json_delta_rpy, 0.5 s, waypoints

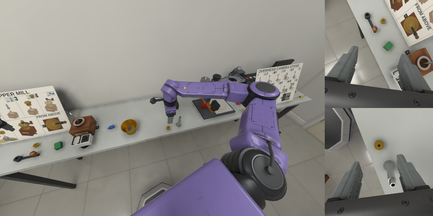R 439 -256 137, 0 -1 -100, 94 -35 0, 61. L 528 377 324, 44 38 -81, 66 -75 0, 70. Base. Camera 119 -37 658, 58 -31 -75, -48 -88 0

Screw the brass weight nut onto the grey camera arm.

{"right": {"position": {"x": -0.6, "y": -3.4, "z": -66.1}, "rotation": {"roll": 0.4, "pitch": -0.1, "yaw": 15.9}, "grip": 0.62}, "left": {"position": {"x": 0.1, "y": 0.0, "z": -0.1}, "rotation": {"roll": -0.1, "pitch": -0.2, "yaw": 0.1}}}
